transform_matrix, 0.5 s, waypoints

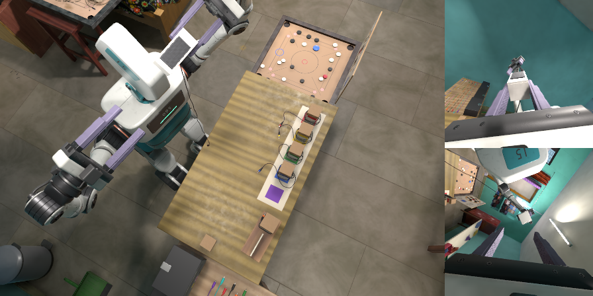R 331 -168 777, 0 100 1, -37 0 93, 83. L 301 70 803, 0 -99 -11, -82 -7 57, 48. Base. Camera 719 -214 1416, -26 20 -95, 77 64 -7
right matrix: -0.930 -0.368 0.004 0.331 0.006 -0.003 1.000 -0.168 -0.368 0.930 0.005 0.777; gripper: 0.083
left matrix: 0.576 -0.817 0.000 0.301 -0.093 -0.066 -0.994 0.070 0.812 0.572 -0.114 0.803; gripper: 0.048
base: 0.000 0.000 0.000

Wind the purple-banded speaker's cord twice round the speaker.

right matrix: -0.575 -0.818 0.001 0.301 0.092 -0.063 0.994 -0.028 -0.813 0.572 0.111 0.791
left matrix: 0.576 -0.817 -0.001 0.301 -0.092 -0.064 -0.994 0.070 0.812 0.573 -0.112 0.804; gripper: 0.038
